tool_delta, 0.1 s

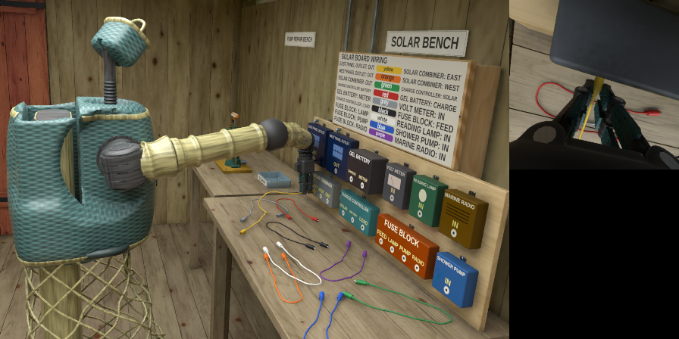R 272 638 2109, 10 99 3, 29 0 -96, 13. Base. Camera 726, 1 26 97, 100 -5 0

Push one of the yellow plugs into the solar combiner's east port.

R499499499500501500487 B500500500
